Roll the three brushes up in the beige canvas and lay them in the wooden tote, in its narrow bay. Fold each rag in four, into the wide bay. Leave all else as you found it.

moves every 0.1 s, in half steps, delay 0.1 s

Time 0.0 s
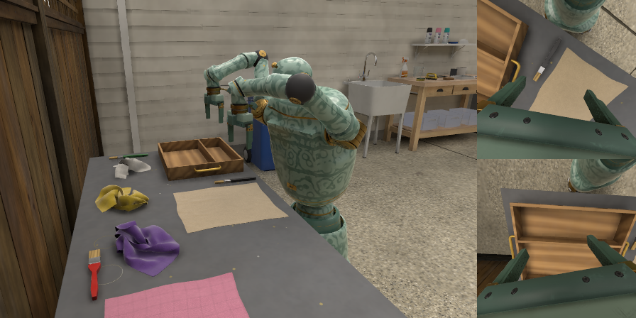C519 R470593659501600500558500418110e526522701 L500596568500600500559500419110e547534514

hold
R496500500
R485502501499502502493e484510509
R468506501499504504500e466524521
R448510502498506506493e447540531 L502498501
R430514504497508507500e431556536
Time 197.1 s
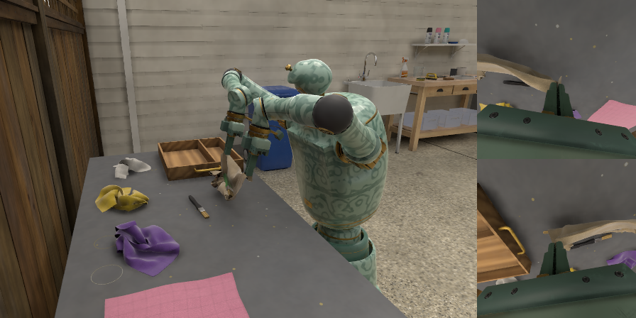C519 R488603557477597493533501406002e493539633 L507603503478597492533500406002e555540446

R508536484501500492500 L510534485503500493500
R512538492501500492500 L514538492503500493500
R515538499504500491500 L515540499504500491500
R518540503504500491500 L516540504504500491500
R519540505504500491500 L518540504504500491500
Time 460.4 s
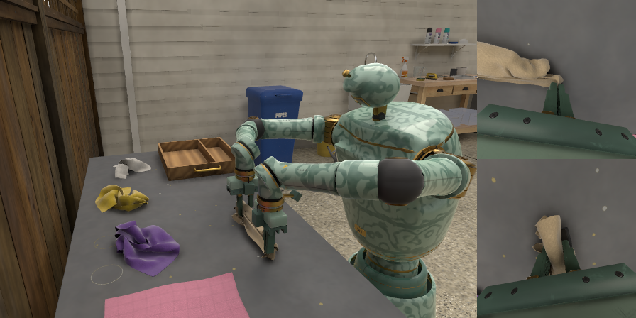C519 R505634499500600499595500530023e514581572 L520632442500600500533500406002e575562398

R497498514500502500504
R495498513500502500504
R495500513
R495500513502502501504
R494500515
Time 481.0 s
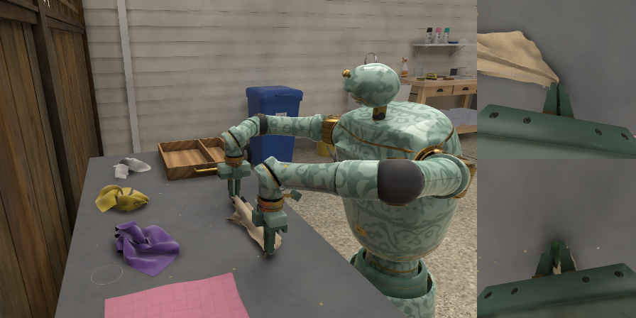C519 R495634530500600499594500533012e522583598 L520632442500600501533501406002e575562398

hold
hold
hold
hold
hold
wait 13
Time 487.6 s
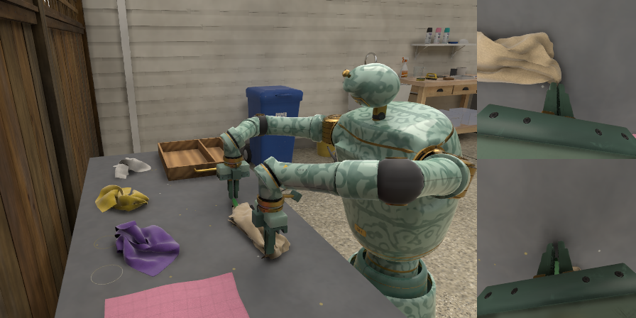C519 R495635531500600500594500534008e522583598 L520632441500600500533500406002e575562398

hold
hold
hold
hold
R499500497499504502510
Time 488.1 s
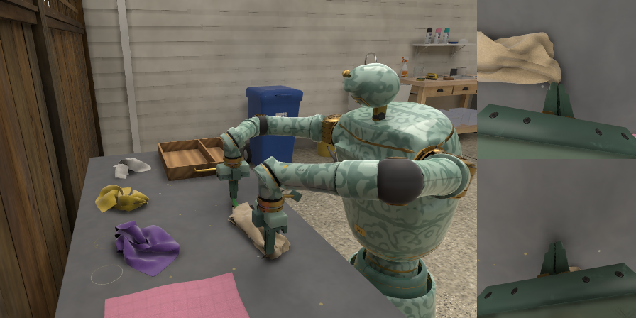C519 R495635531500600501594499534001e522583598 L520632441500600500533500406002e575562398

R500502496499508502529
R499504491500512500500
R500504489500514500500
R501502485499510502500
R504500482
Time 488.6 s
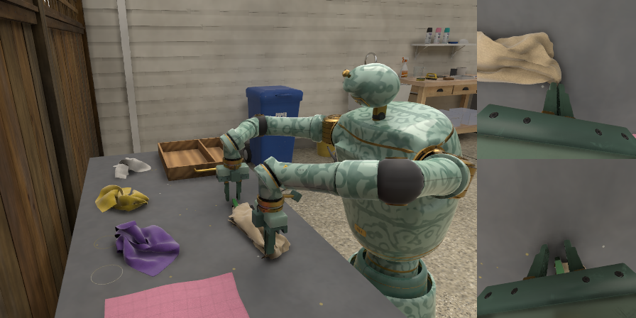C519 R494636529500600500597500525030e521583596 L520632441500600500533500406002e575562398

R505500481500502500500
R506502479500502500503
R506502479
R505500481
R504500484
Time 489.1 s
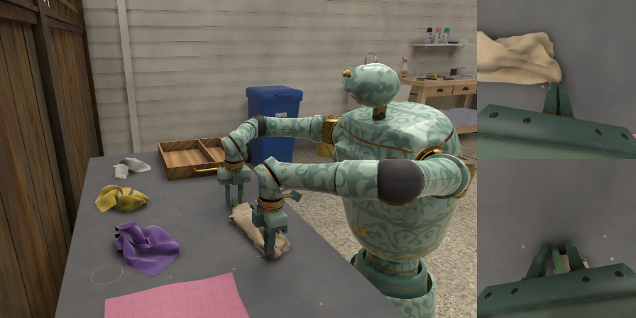C519 R496637524499600500597501524033e519583593 L520632441500600500533500406002e575562398

R505500487
hold
R501498498
hold
hold
hold
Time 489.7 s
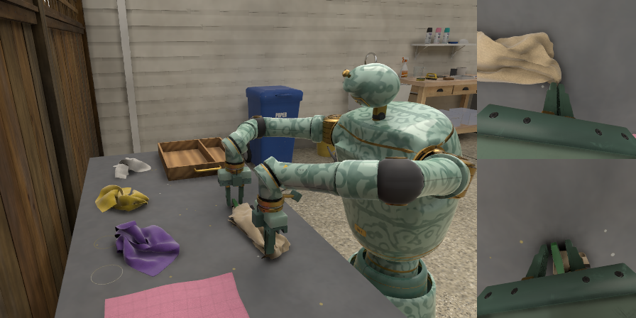C519 R496637522499600500597501524033e519583590 L520632441500600500533500406002e575562398

hold
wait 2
R502498501500500500492
hold
R502498501500500500492
hold
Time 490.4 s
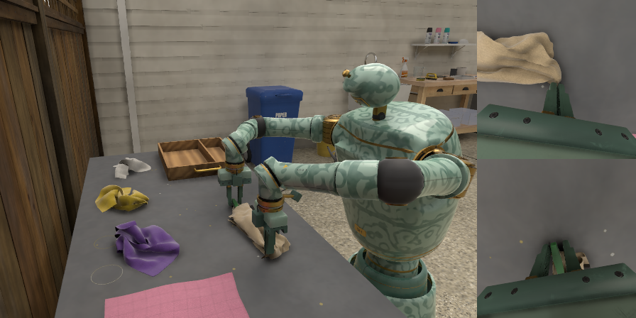C519 R496637522499600500597501524018e519583590 L520632441500600500533500406002e575562398

R500500500500500500492
hold
R502500501500500500494
R502498501
hold
hold
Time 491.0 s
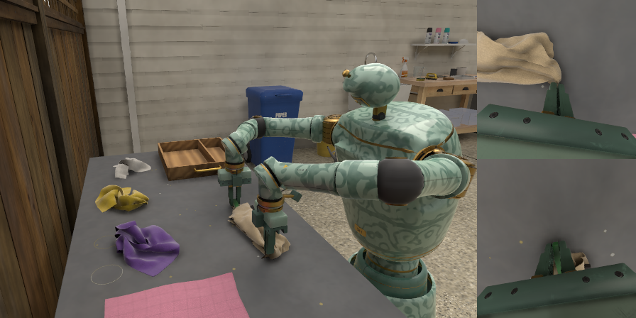C519 R496637522500600500597500524013e519584590 L520632441500600500533500406002e575562398

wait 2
R500498504
R500498506
R498498510
R498500512
R498500512
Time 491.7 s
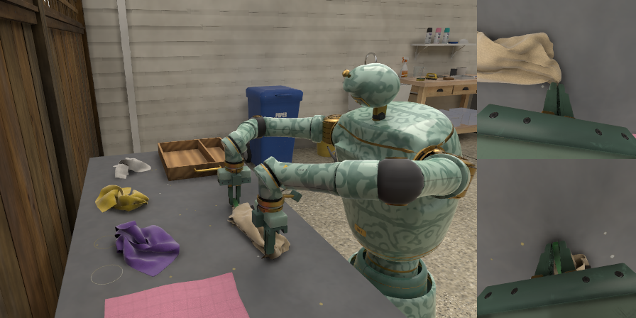C519 R495637523500600500597500524013e519583592 L520632441500600500533500406002e575562398

R498500510
R500498511
R499498513
R498498512
R498498512
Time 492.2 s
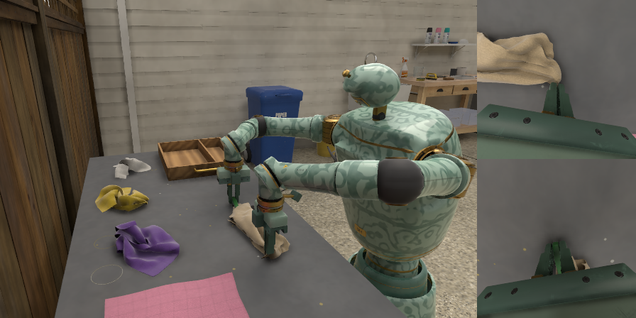C519 R495637526500600500597500524013e520584594 L520632441500600500533500406002e575562398

R498498512500498500500
R498500512
R498500510
R498498510
R499498513
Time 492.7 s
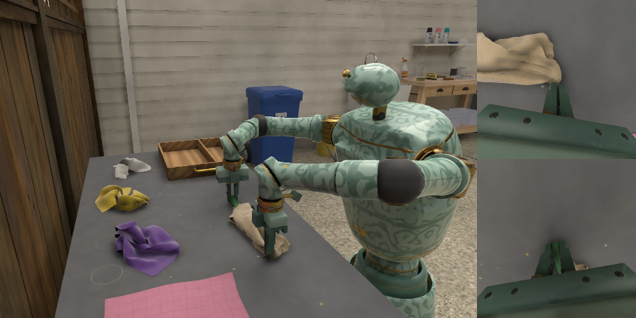C519 R494637529500600500597500525013e521584596 L520632441500600500533500406002e575562398

R499498513
R498498510
R498498510
R498500512
R499500513
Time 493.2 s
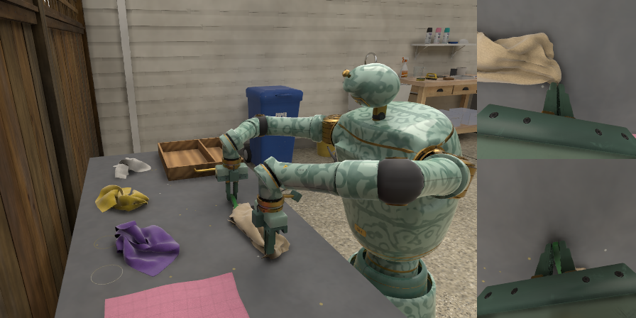C519 R493637532500600500597500525013e522584598 L520632441500600500533500406002e575562398

R498498512
R498498510
R498498512
R499498513
R499498513
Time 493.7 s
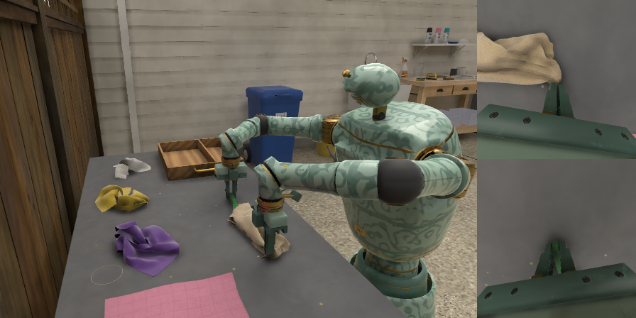C519 R492637535500600500597500525013e523584600 L520632441500600500533500406002e575562398

R498500510
R498500510
R498498512
R498498512
R498498512
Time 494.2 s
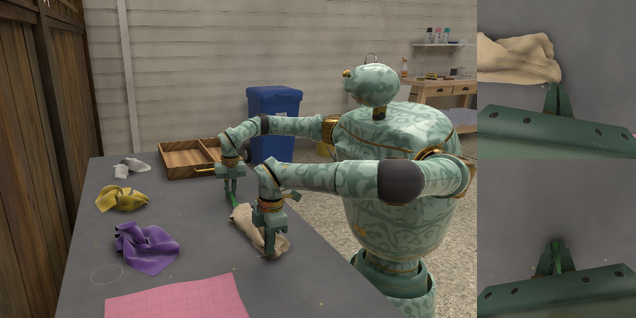C519 R492637538500600500597500525013e524584603 L520632441500600500533500406002e575562398

R498498510
R500498511
R500498511
R498500512
R498500512
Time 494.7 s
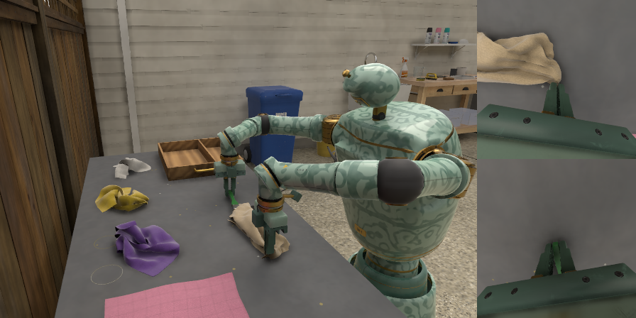C519 R491637541500600500597500525013e526584604 L520632441500600500533500406002e575562398

R498498512
R498498510
R498498510
R498498512
R498498510
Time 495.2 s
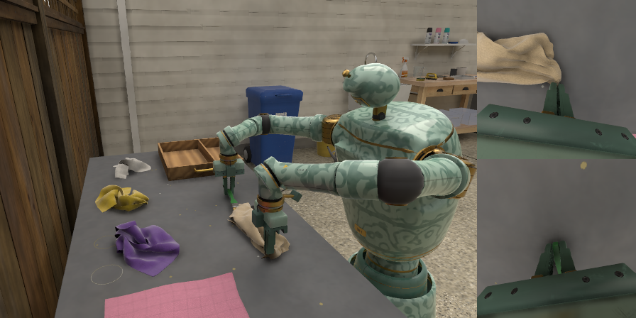C519 R490637543500600500597500525013e527584606 L520632441500600500533500406002e575562398

R499500508
R500500504
R501498503
hold
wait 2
R500500506
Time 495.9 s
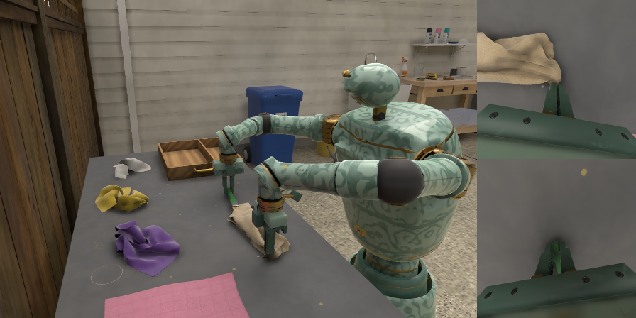C519 R490637545500600500597500525013e527584607 L520632441500600500533500406002e575562398

R498498512
R495498524
R494498534
R491498540
R491498541
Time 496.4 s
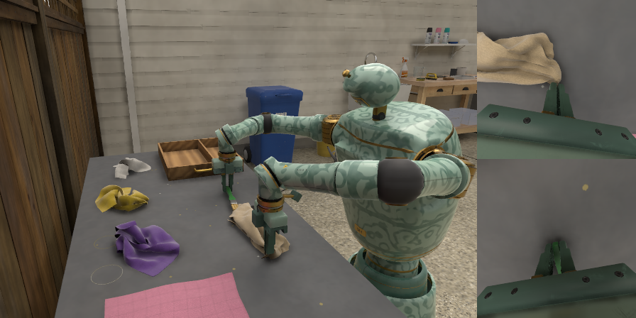C519 R488637551500600500597500525013e530584611 L520632441500600500533500406002e575562398

R489498541
R488498538
R480496531500498500500
R471496521
R460498509500496500500
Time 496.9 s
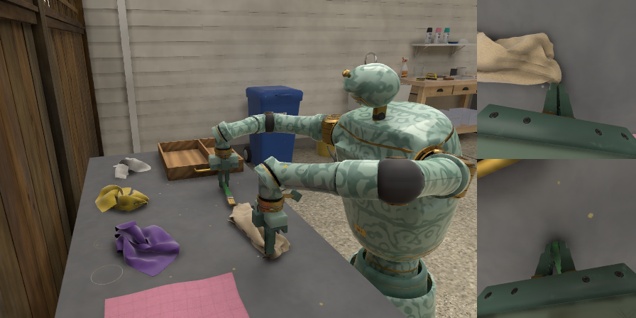C519 R484637560500600500597500526013e532584614 L520632441500600500533500406002e575562398

R452498501500494500500
R449498498500494500500
R449496498499494502500
R452496497499494502500
R454496498501494503500
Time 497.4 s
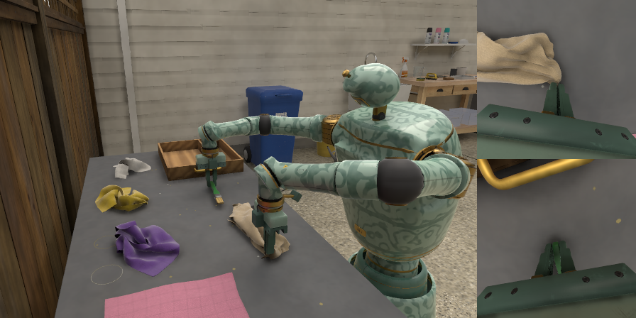C519 R470636560501600499595499531013e526585605 L520632441500600500533500406002e575562398

R465498497501496503500
R477498500
R489496500500498500500
hold
hold
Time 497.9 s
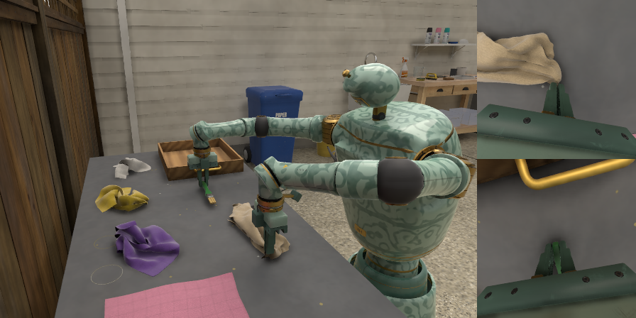C519 R464636559501600500594499533013e523585601 L520632442500600500533500406002e575562398

hold
R502500501
R502502501
R502504501499500502500
R500504500
R502506501
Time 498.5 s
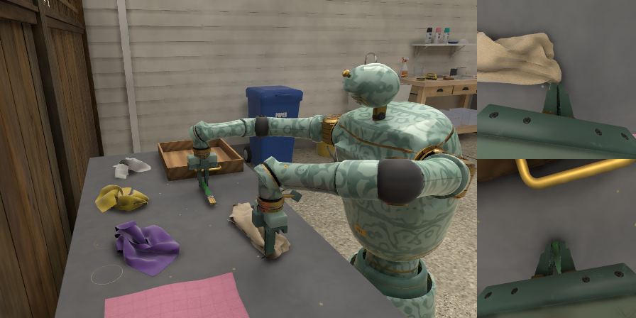C519 R464637559500600500594500533013e524586601 L520632441500600500533500406002e575562398

R503508499
R502506501
R500504500499502502500
hold
hold
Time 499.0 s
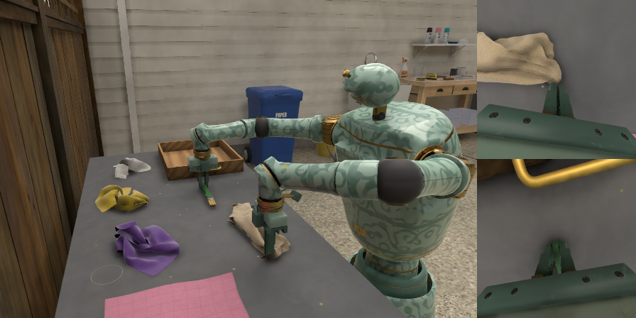C519 R464639559500600500594500533013e524587601 L520632441500600500533500406002e575562398

hold
R502498501501500498506
R502496501501498498512
R503488499
R502480501
R502468501
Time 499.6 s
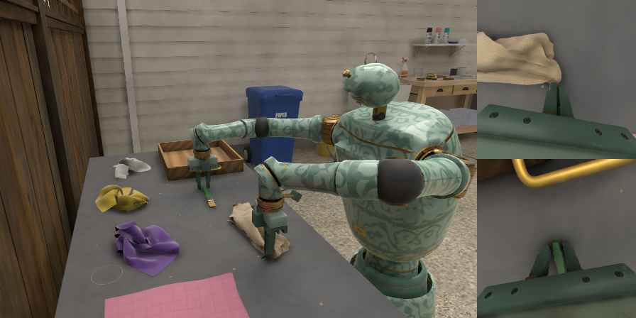C519 R464638559500600500594500533025e524586601 L520632441500600500533500406002e575562398

R503462499502500501503
R511462487
R524468475501500498500
R543478461
R557488447
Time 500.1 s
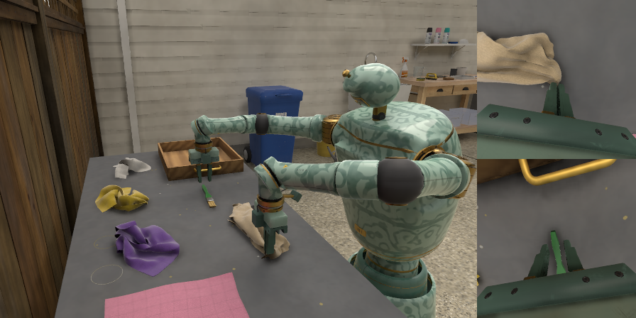C519 R467630557500600501594500533028e523582601 L520632441500600500533500406002e575562398

R564494439
R565496437
R565498437
R567498436
R568496434
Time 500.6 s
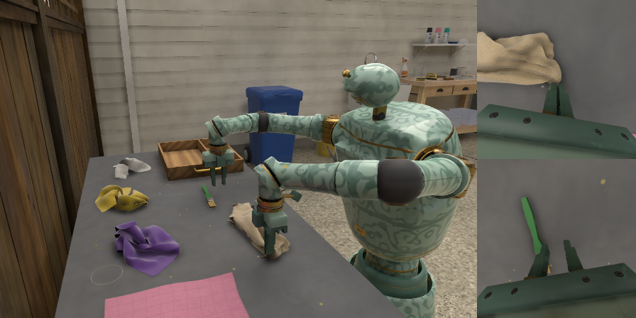C519 R482628542500600501594500533028e523581601 L520632441500600500533500406002e575562398

R568494434
R566496437
R566496437
R563498436
R557500440
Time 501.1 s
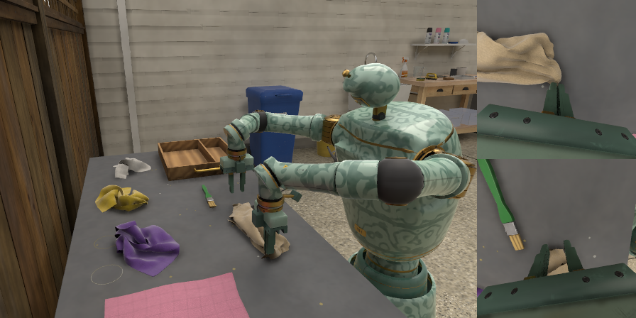C519 R500627526500600501594500533028e520578594 L520632441500600500533500406002e575562398

R545504449
R533508457
R520510471
R509508482
hold
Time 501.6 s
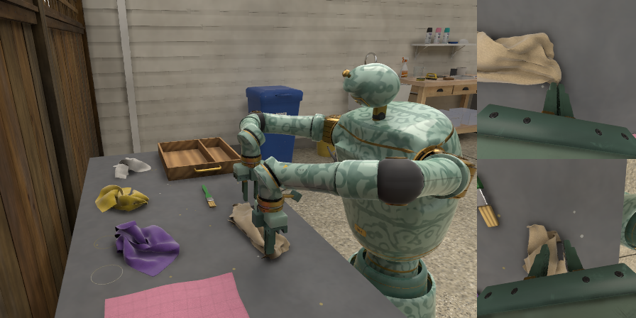C519 R510629513500600501594500533028e517578585 L520632441500600500533500406002e575562398

R503500497
hold
R502498501
hold
hold
R505500498500502500500
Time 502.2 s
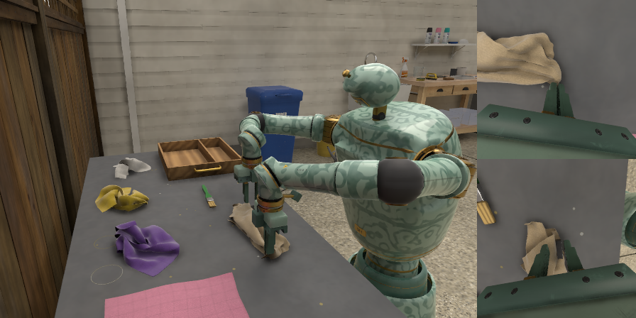C519 R511629512500600501594500533028e516578584 L520632441500600500533500406002e575562398

R510502495500504500500
R517504494498508499500
R522504493497510501500
R522506493499512502500
R522506493500510500500
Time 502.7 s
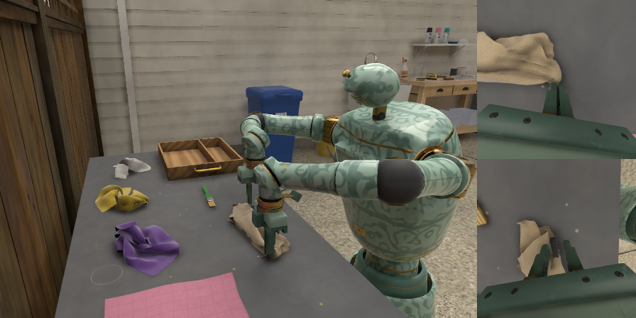C519 R515631511500600500596500526028e516578583 L520632441500600500533500406002e575562398

R515508495500506500500
R510510497500504500500
R505512498
R501514498
R496510499
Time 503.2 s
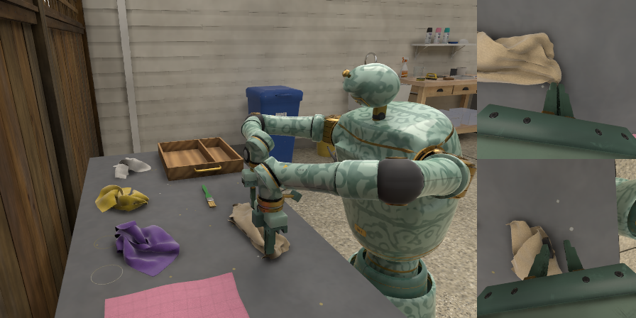C519 R517633510500600500597500523028e516579582 L520632441500600500533500406002e575562398

R492506499
R488502498
R484500496
R484500498
R485500499
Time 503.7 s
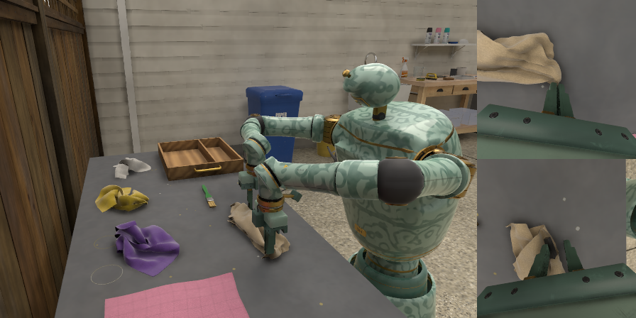C519 R514635509500600500597500523028e516580582 L520632441500600500533500406002e575562398

R488500498
R491500496
hold
hold
hold
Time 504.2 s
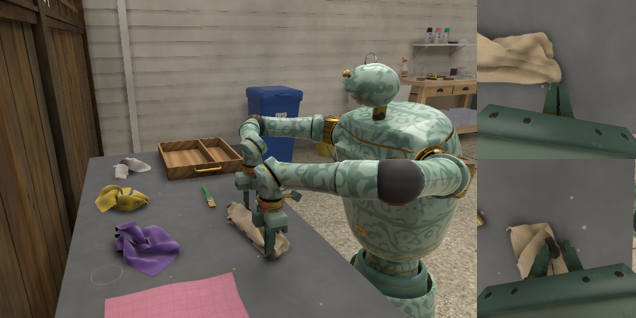C519 R511635509500600500597500523028e516580581 L520632441500600500533500406002e575562398

hold
hold
R500500500
R502504501
R502506501
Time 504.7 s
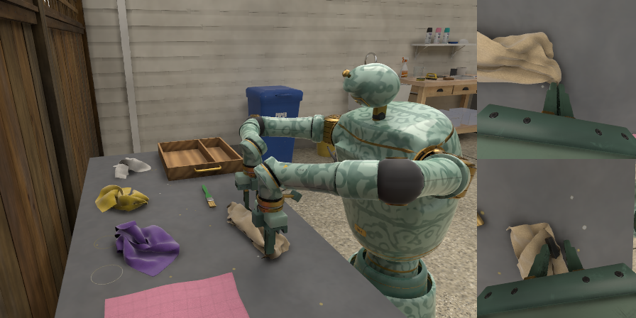C519 R511635509500600500597500523028e516580581 L520632441500600500533500406002e575562398

R502506501
R502510501
R504510501
R504506501
R502502501
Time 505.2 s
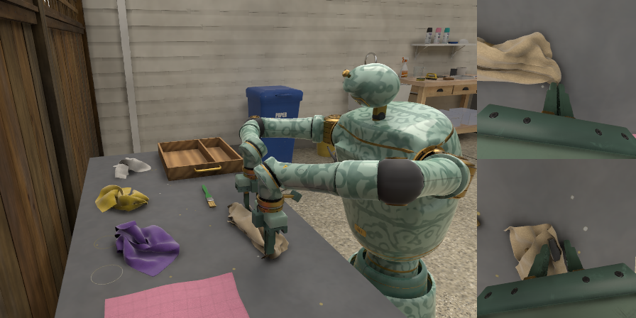C519 R512637509500600500597500523028e516582581 L520632441500600500533500406002e575562398

hold
hold
hold
hold
hold
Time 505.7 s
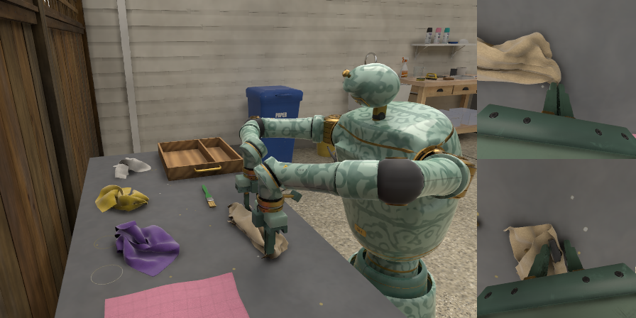C519 R512637509500600500597500523028e516582581 L520632441500600500533500406002e575562398

R500496500
R500494500500500500497
R500494500
R500494500
hold
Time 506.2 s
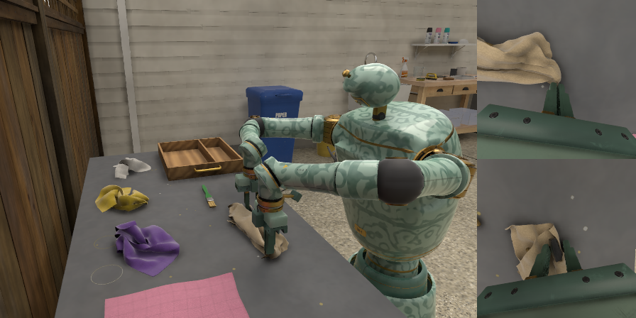C519 R511637509500600500597500523025e516582581 L520632441500600500533500406002e575562398

hold
hold
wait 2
R502500501500500500475
hold
hold
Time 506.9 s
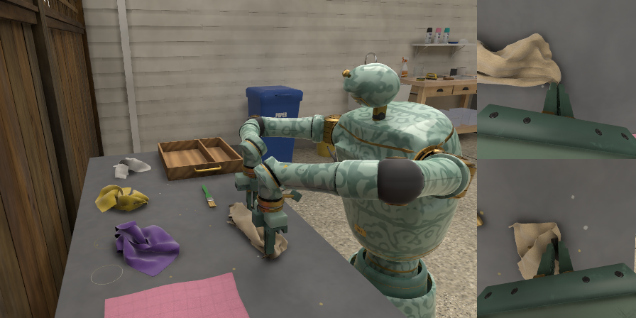C519 R511635508500600499597500523000e516581581 L520632441500600500533500406002e575562398

hold
R499502502
hold
hold
R499500502
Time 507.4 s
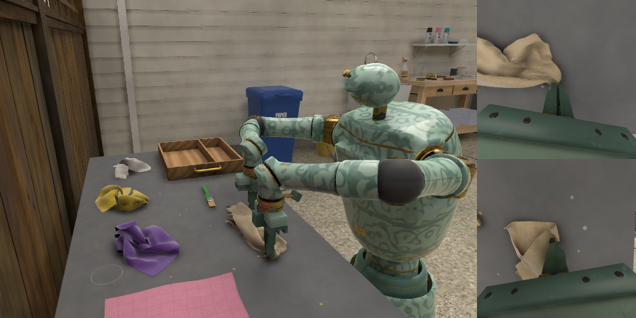C519 R511636509500600500597500523000e516581581 L520632441500600500533500406002e575562398

R497498501500500500515
R497498503
R497496501500500500521
hold
R500498500
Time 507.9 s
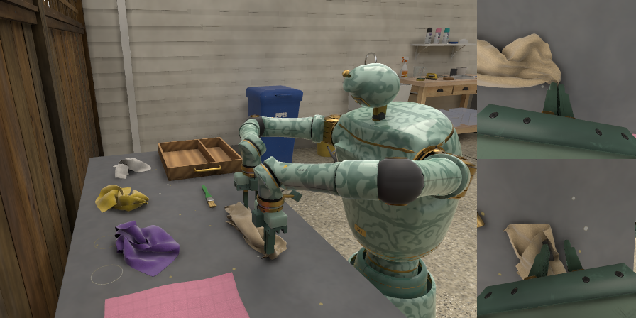C519 R511635509500600500597500523028e516581581 L520632441500600500533500406002e575562398

hold
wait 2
R502500501
R502502501
R499506502
R499508502
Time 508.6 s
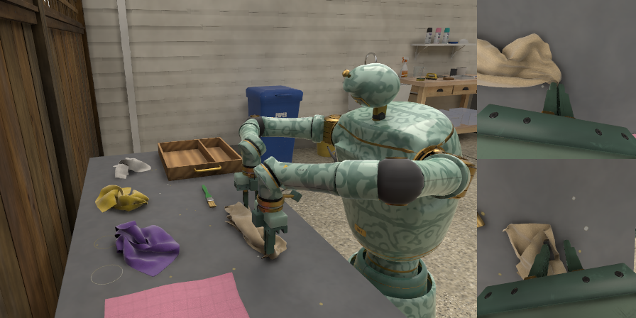C519 R511636509500600500597500523027e516581581 L520632441500600500533500406002e575562398

R502498501
R502498501
R500500500
hold
hold
